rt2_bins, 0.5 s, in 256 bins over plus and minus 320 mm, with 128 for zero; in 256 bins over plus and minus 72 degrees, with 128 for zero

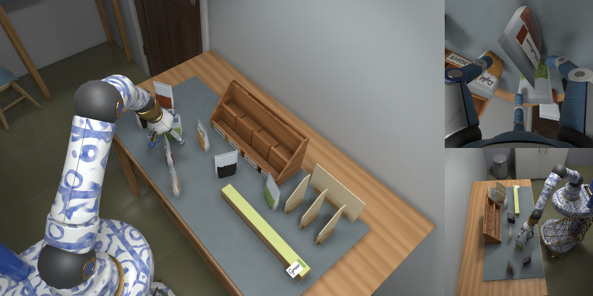R 537 316 123, 35 5 -94, -6 100 3, 98, tips 0 -57 146, 50 29 146, -49 28 146. Base. Camera 134 -408 1078, 41 45 -79, 74 -67 0

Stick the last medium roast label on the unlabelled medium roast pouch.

0 117 124 122 124 161 135 149 128 133 128 122 124 128 134 125 128 128 128 128
